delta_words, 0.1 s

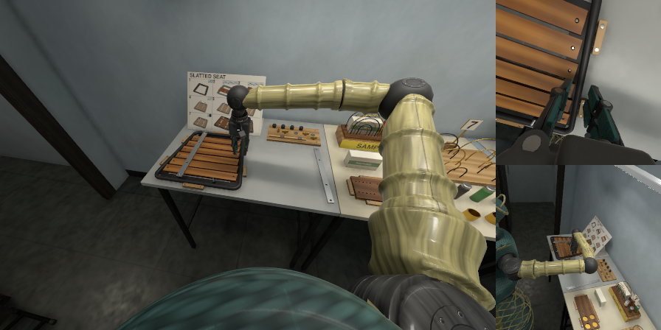R -32 515 618, -1 100 1, 99 1 -15, 32. Base. Head -18 45. Camera 593, 0 71 71, 100 0 0

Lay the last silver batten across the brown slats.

R right 67 down 1 near 13 tipnear 1 ccw 1 B500500500 E501500
